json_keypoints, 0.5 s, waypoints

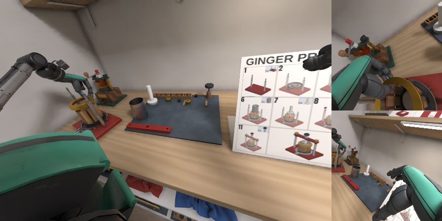R 374 1 272, -4 64 -77, 49 68 54, 96, tips 15 -12 123, 21 106 124, 4 106 125, -13 107 122, -28 104 102. L 220 754 163, -1 -1 -100, -83 -55 1, 9, tips 15 -33 125, 25 -56 126, 6 -57 125, -10 -43 56, -22 -42 51. Base. Head 46 26. Camera 169 66 366, 51 64 -57, 70 -70 -17
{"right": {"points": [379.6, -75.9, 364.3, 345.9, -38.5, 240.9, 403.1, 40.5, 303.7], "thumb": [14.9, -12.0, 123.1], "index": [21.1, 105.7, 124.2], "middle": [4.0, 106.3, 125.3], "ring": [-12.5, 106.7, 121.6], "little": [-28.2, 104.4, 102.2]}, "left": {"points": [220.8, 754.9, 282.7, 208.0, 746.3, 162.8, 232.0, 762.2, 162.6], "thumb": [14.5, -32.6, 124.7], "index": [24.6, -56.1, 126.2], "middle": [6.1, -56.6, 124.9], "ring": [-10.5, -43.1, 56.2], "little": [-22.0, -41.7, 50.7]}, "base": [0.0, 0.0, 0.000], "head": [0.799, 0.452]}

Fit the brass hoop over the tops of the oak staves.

{"right": {"points": [379.6, -76.2, 364.3, 345.9, -38.8, 240.9, 403.1, 40.2, 303.7]}, "left": {"points": [224.1, 759.5, 266.6, 214.1, 749.5, 147.0, 230.7, 760.6, 146.4], "thumb": [18.1, -56.9, 115.3], "index": [21.3, -43.1, 121.0], "middle": [5.5, -48.8, 121.2], "ring": [-10.7, -43.3, 56.1], "little": [-21.4, -41.0, 51.3]}, "head": [0.797, 0.450]}
